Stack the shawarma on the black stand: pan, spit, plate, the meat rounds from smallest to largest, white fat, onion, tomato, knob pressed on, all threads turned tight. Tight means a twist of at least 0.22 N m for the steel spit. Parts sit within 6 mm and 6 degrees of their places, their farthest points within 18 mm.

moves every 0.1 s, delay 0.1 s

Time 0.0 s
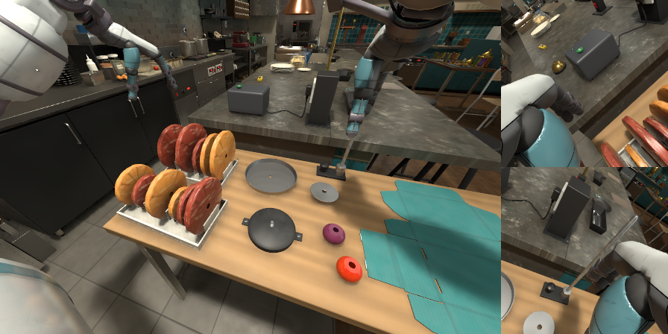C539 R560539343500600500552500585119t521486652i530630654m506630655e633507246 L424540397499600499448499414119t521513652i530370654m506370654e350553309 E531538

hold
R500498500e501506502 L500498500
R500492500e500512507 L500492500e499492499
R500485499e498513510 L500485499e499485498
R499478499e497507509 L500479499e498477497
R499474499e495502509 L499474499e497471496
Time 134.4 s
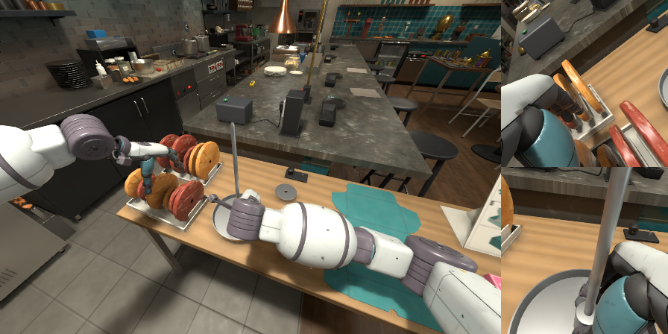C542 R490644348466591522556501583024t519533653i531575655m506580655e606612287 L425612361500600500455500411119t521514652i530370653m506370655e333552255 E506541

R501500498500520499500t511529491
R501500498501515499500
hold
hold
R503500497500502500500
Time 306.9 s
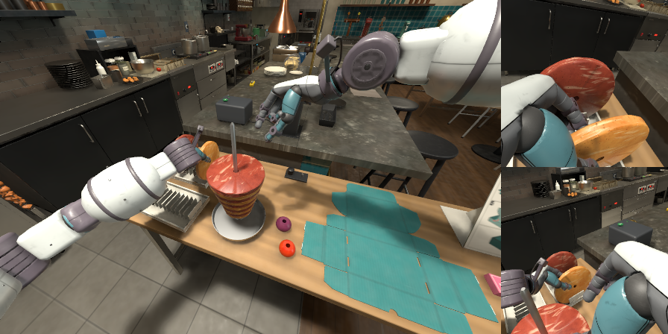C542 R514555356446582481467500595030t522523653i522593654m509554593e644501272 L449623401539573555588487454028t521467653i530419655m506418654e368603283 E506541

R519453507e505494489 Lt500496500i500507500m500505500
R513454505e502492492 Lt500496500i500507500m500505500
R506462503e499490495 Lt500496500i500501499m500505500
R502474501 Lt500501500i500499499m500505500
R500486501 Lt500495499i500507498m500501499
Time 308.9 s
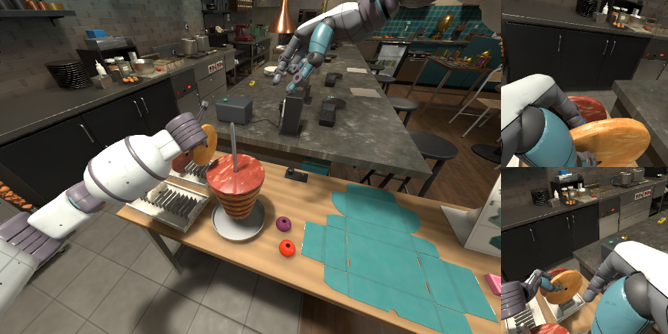C542 R521531359446582481467500594030t522523653i522593654m509554593e645497267 L449599401527574561593497463011t521459652i530428655m505426654e373598293 E506541

L499458502499503484500e497492502
L499459501498505482500e494493499
L499461500498505481500e494495499
L501461499498505481500e495495499
L501463498498506482500
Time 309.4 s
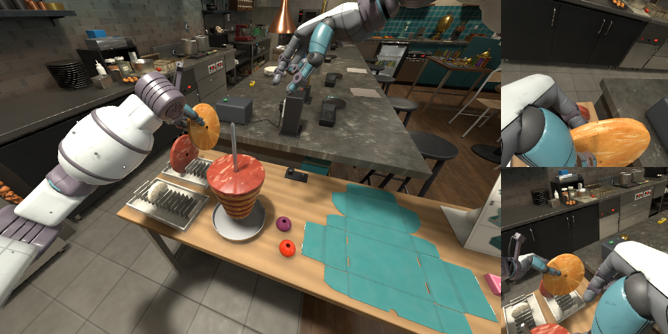C542 R521531359446582481467500594030t522523653i522593654m509554593e646497268 L450578402551565557586470458011t521459652i530428655m505426654e373594296 E506541

L501462496498506482500
L501464494497506482500i499521491
L502464493496507482500
L503466492495507482500e501498503
L504467490495507483500
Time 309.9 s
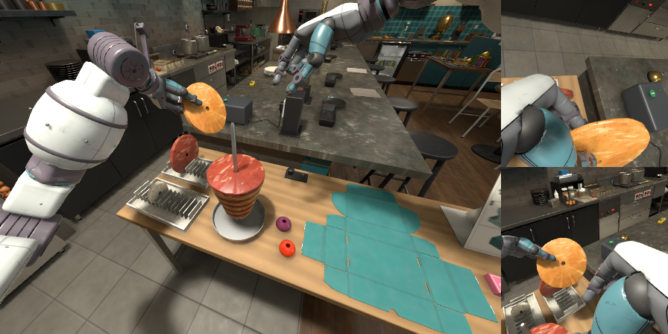C542 R522531359446582481467500594030t522523653i522593654m509554593e646497268 L453559399575548545566442453011t521459652i530428655m505426654e373593297 E506541

L504468488494507483500
L505470486494508483500
L506473484493508484500
L507475482492508484500
L509477479491507484500
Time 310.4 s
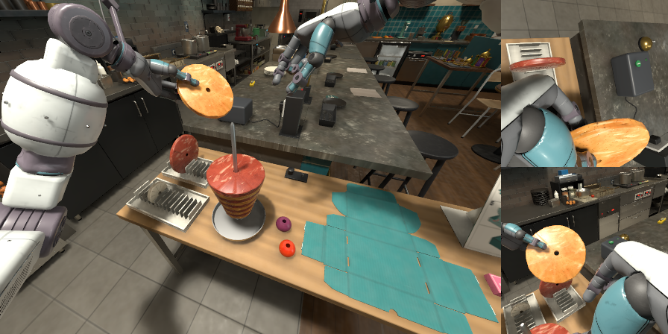C542 R521531359446582481467500594030t522523653i522593654m509554593e645497268 L456543391591529530540421454011t521459652i530428655m505426654e376592299 E506541

L510481477490507485500
L511485474489507486500e501502500
L512488472488507486500e492499494
L515493468487507486500e494504492
L516498465486506487500
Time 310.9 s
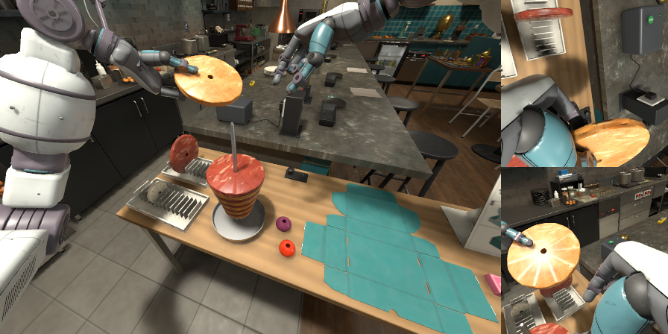C542 R521531359446582481467500594030t522523653i522593654m509554593e645497267 L462534377598509515513406468011t521459652i530428655m505426654e377593300 E506541

L520505461486506488500t504474491i499522491
L522512458486505489500
L524519457486504491500
L523523459488503493500
L520522465491502495500e506528482
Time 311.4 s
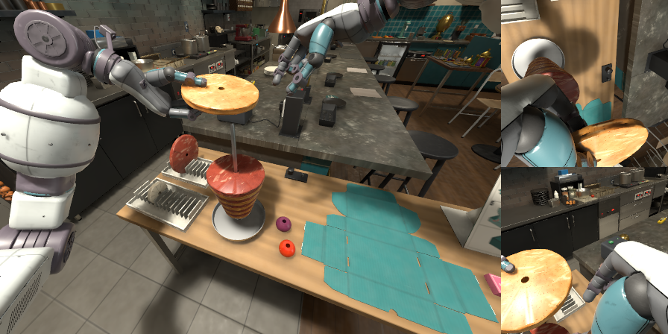C542 R522531359446582481467500594030t522523653i522593654m509554593e645497267 L473538356599493508494400492012t521460653i528428655m505427654e378603294 E506541

L515518475495501497500
L510512486498501498500
hold
L502501499
hold
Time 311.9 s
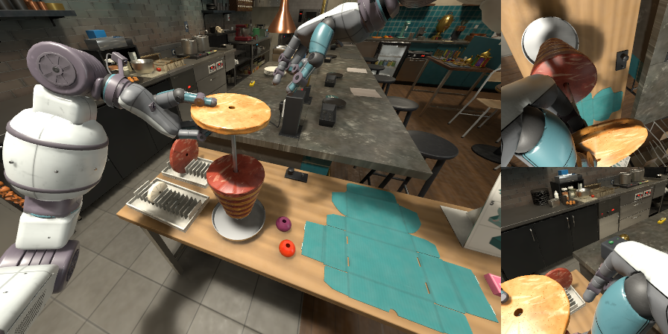C542 R522531359446582481467500594030t522523653i522593654m509554593e645497268 L478545347599490508490401499012t521460653i528428655m505427654e380612288 E506541

hold
L500500499
L500501499499500498500m501507497
L500506498498500495500
L500511496498500492500
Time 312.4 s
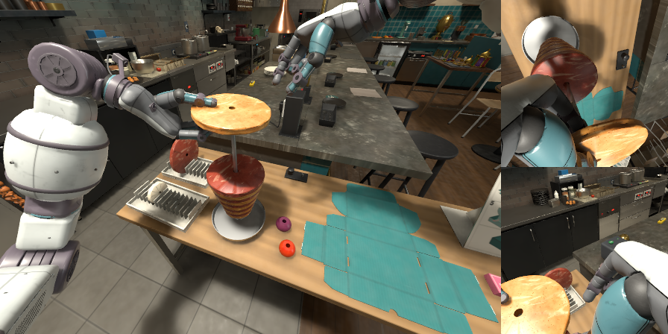C542 R521531359446582481467500594030t522523653i522593654m509554593e645497268 L478545347599489508489401500012t521460653i528428655m505427654e380612287 E506541

L499513496499500492500
L499511497499500494500
L500510498
L501508499500500500500
L500505500500500505500
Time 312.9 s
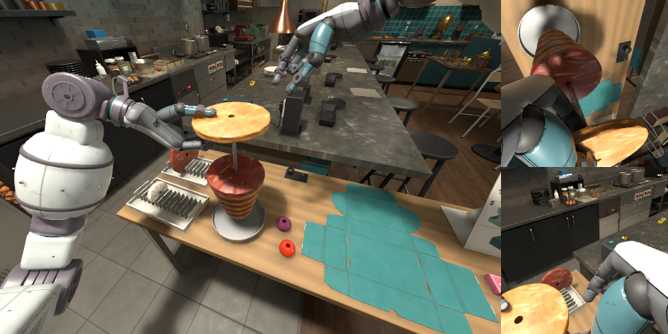C542 R521531359446582481467500594030t522523653i522593654m509554593e645497268 L478551345598481508480402502012t521460653i528428655m506427654e382620280 E506541

L500502500500500509500
L500500500500500513500e489476517
L500502499500500515500
L500502500499500513500e487474513
L500503500499500509500e485478506
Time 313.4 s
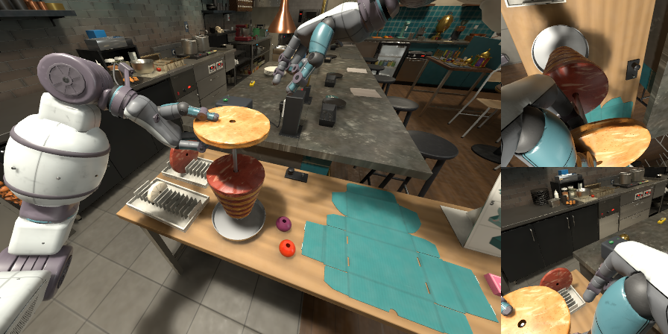C542 R521531359446582481467500594030t522523653i522593654m509554593e645497268 L478554346600502508502400502011t520460653i528428655m506427654e376609286 E506541

L500506500e485485499
L500509500500500502500t502480493i501517493m501505498e487492494
L500507500t501493498i501506498m500502499e492497494
L500503500t500501500i499500500m499500500
Li499499500m499500500
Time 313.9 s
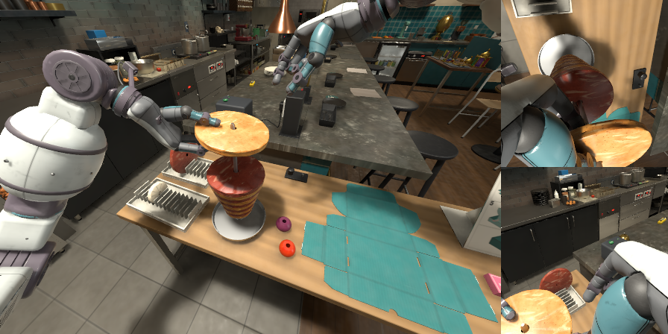C542 R522531359446582481467500594030t522523653i522593654m509554593e646497268 L478557346600506508506400502013t520461653i529428655m506426654e371605285 E506541

Li499499500m500499500
Lt501500500i500499500
Lt501502500i500497500m501497500
Lt501506500i500492499m500493500
Lt501510500i501488499m500490500
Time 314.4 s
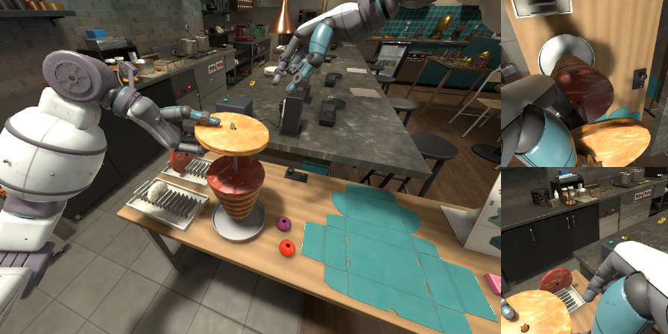C542 R521531359446582481467500594030t522523653i522593654m509554593e645497268 L478557346599506508506400502019t520464653i528424655m506423654e371605284 E506541

Lt501510500i501488500m500489500
Lt500506500i501492500
Lt500502500i501497500
R498500499t500503500i500499500 L498500500
R489503496t500505500i500496500 L490500499
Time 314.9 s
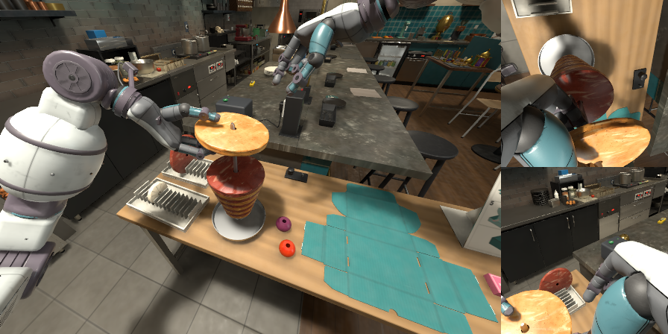C542 R521531359446582481467500594030t522523653i522593654m509554593e645497268 L478557346599506508506400502042t521474653i529411654m506411654e371605284 E506541

R477506492 L478500498
R463510487t500506499i500494499m500500499 L462500497
R454511484t499500500i500500501m499500500e483494519 L452501497501500501500t500498500i500501500m500501500e476495474
R449512483t500503500i500497500e479491521 L456501500504500507500t500497500e473482480
R452515484t501511498i502488498m500500497e476486520 L467502505506500514500t501488498i500507499m500503499e467462487
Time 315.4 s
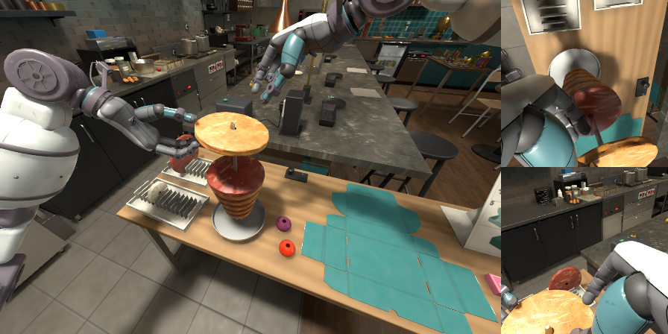C542 R505535353446582481467500594022t521529653i522589655m508554592e641494273 L462557345599508508507400501041t521473653i530411654m506411654e363603276 E506541

R465521488t500499501i500500499m500501501e479487515 L474503511508500518500t500498500i500502500m500502500e471457494
R478528491t499495501i499504501e486495512 L476508516508500519500t501493499i500504499m500503500e480465499
R490527496t499493501e493501508 L477512521508499519500t500504501i500498501m500500501e482465498
R497524499e497504505 L477514526509499519500e485467499
R500525500e500506505 L475517529509499519500e491477502
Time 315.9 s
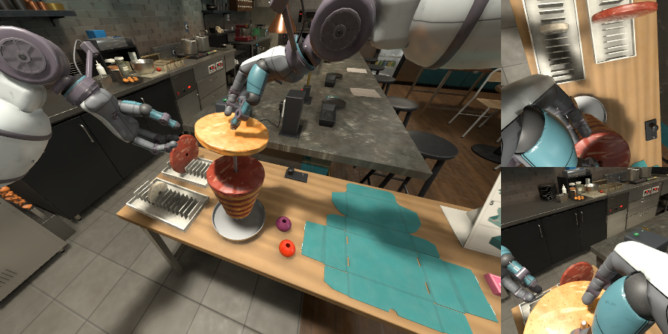C542 R491547348446582481467500594023t521528653i522588655m508555593e631490281 L448562352592537511538408488032t522467653i529415654m506414654e350585272 E506541

R500531500e500509506 L475520531508499518500
R501537501e499509507 L475521534508498518500
R501543501 L476523536509498519500
R501545500i500500499 L477524537509499519500
R501544500e498518512 L479525538509499519500
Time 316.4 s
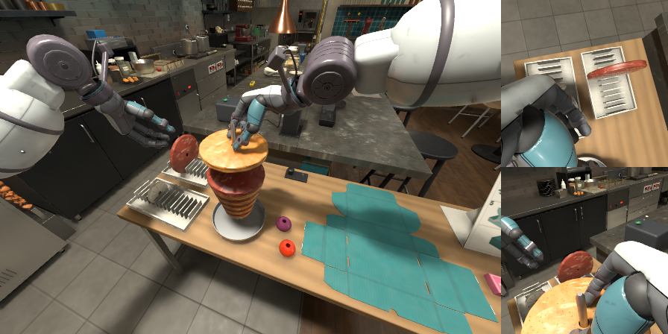C542 R491565349446582481467500594023t522528653i522588655m508555593e631495284 L434574370576562519565428475036t522470653i529413655m506413655e348578275 E506541

R501537501e498515510 L480525537509499519500
R500528501t498497500i499503500e499513508 L480525536509498519500
R500520500t498496500i499504500 L482526535509498519500
R500514500 L484525534509499519500
R500508500t499497500i499503500 L487526531509499519500
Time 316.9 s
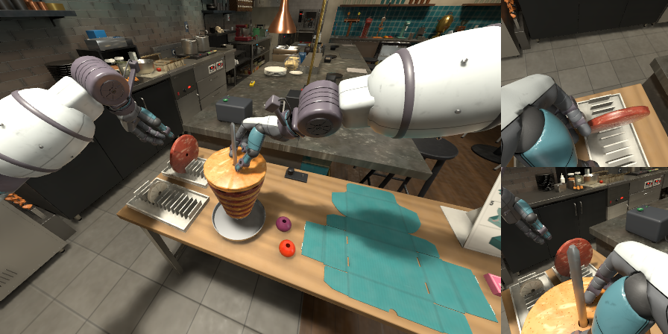C542 R491580348446582481467500594027t521525653i522590654m508555593e630503289 L422587389552580530585458467036t522470653i529413655m506413655e352578280 E506541

Ri499502501 L490525528510499519500
R500500500i500501501 L494523524510499518500
Rt500505500i500497500m500499499 L497522520509499518500
Rt501511499i501491499m500499496 L500518515507499515500
Rt501513498i501488498 L503513510506499511500
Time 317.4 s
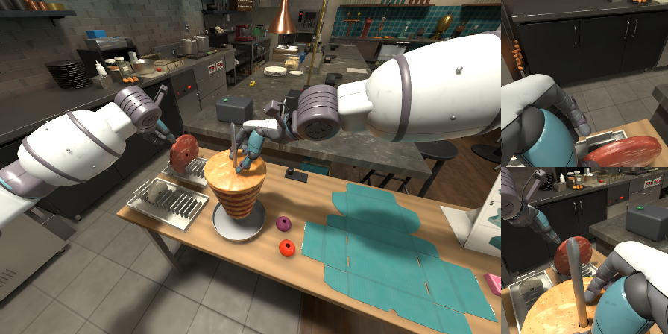C542 R491581349446582481467500594026t521526653i522591655m508554592e630504290 L416599402524587543593492464036t522470653i529413655m506413655e356582285 E506541

Rt500497500i500502500m500500501 L503507504
L502503501502500502500
hold
hold
hold
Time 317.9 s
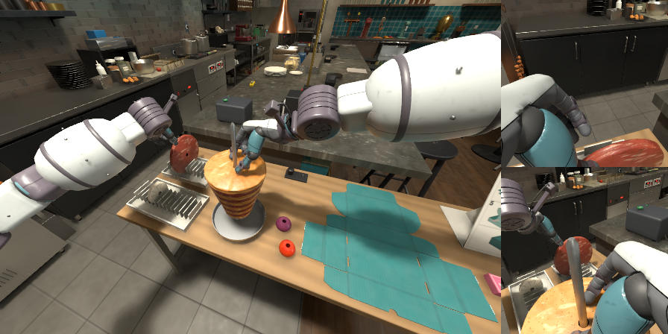C542 R491581349446582481467500594026t521526653i522590655m508554592e630504290 L416602404518587547593500464036t522470653i529413655m506413655e358584286 E506541

L501501500
L501501500
L501501500
L501501500
hold
hold
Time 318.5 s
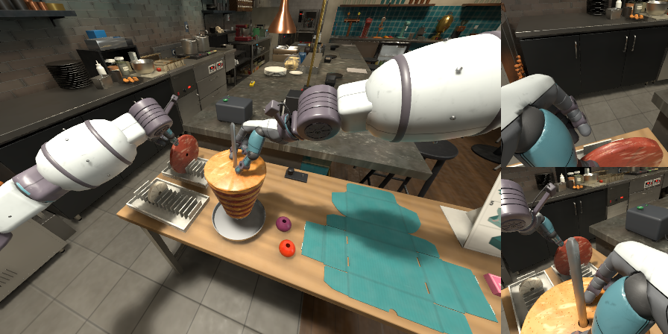C542 R491581349446582481467500594026t521526653i522590655m508554592e630504290 L417602404518587547593500464036t522470653i529413655m506413655e358584286 E506541

hold
R508489503t500497500i499503500 L501510505e502501502
R517477506 L503521511e505505504
R526464509 L506529515
R531458511 L506530516
R534455512e521497474 L507529515
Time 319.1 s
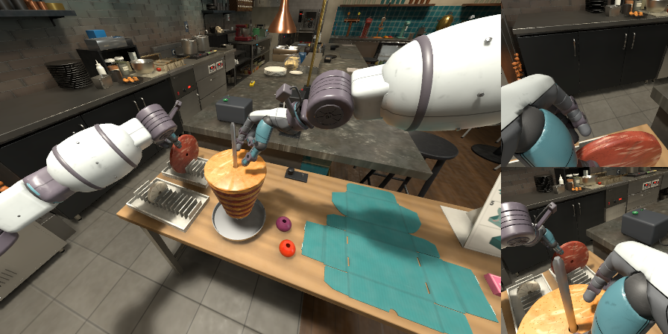C542 R497573351446582481467500595030t521523653i522593655m508554592e634500284 L418609408518587547593500464036t522470653i529413655m506413655e360586287 E506541

R534456512 L505525513
R533455511 L504519510
R532455511e516504481 L502514506t500498500i500503500m500502500
R528452510e511499484 L501507504t500495500i500506500m500505500
R522451508e506495488 Li500506500m500505500
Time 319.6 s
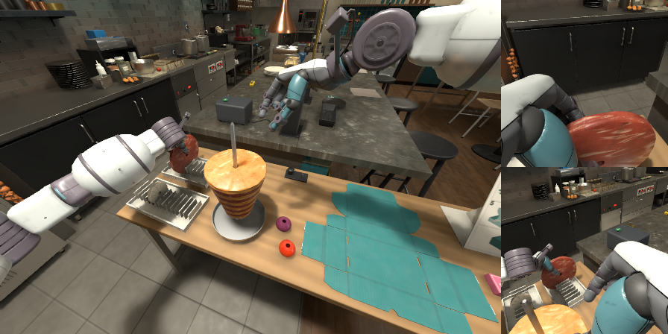C542 R516547357446582481467500595030t521523653i522593655m508554592e645500270 L420622414518587547593500464033t522469653i529415655m506415655e366592290 E506541

R514459505e501493493 Lt500496500i500506500m500506500
R506469502e499492496 L500500500t500497500i500506500m500506500
R501483501 Lt499497500i500506500m500506500
Lt499496500i500507500m500506500
Lt500496500i500507500m500506500
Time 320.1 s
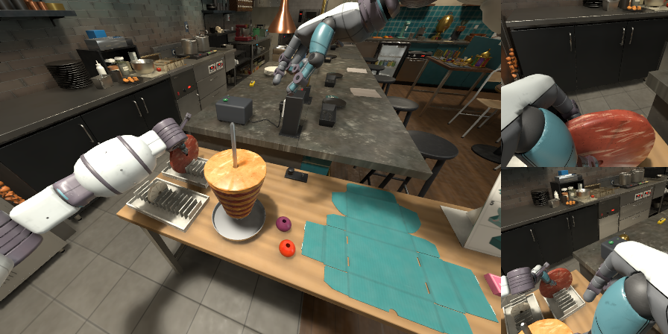C542 R522530359446582481467500595030t521523653i522593655m508554592e646497268 L420622415518586547593500464019t522463653i529424655m506423655e366592290 E506541

Lt500501500i500502499m500506499
Lt501490497i500508497m500503498
Lt502478493i500514495m501505497
Lt503469489i500519493m501507496
Lt503471489i499518492
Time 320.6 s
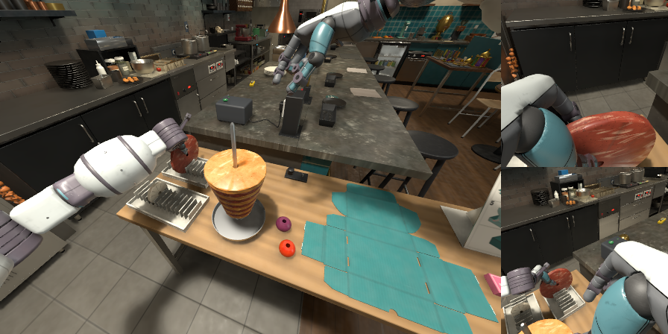C542 R522531359446582481467500594030t521523653i522593655m508554592e646498268 L420622415518586547593500464012t522461653i530429655m506428654e366592290 E506541

L500499500t503472490i499520492m500509496
L500498500
hold
hold
L500488499
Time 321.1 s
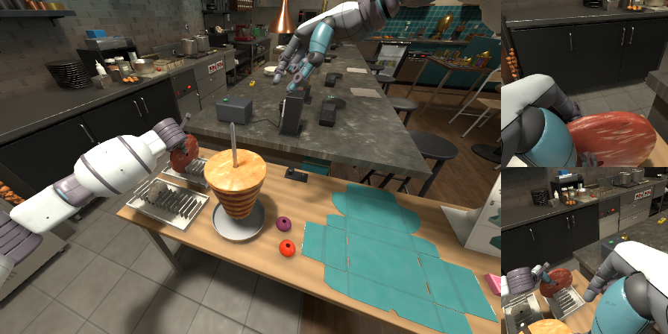C542 R521531359446582481467500594030t521523653i522593655m508554592e646498268 L420622415518587547593500464011t522460653i531429655m506428654e366592290 E506541

L500477499e497490504
L500464500e497485506
L499455499500500499500e498484507
L498448499498500494500e497483507
L497447498496500488500e496482507
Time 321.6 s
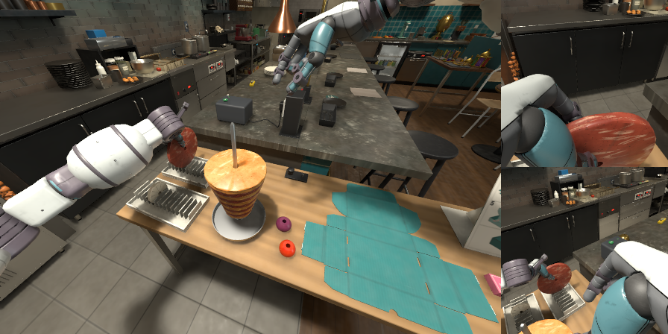C542 R521531359446582481467500594030t521523653i522593655m508554592e646497268 L420610415518587547594500465011t521460653i531429655m506428654e365587292 E506541

L496449498495499483500e496484505
L495449496496498481500e497485504
L496451494497497481500e498488504
L498452493497496481500e499490504
L501453491497496481500e501492505
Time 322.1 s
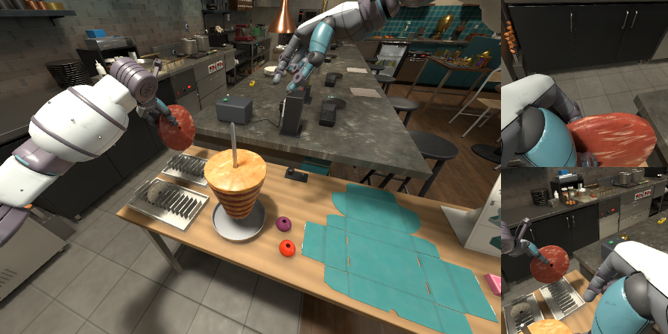C542 R521531359446582481467500594030t521523653i522593655m508554592e646498268 L419583413540582541590472468011t521460653i531429655m506428654e364579295 E506541

L504452489498495481500e501492504
L508456486499495481500
L513457484499496481500e501495503
L517459482499498481500e495488500
L521459481499498480500e495489499
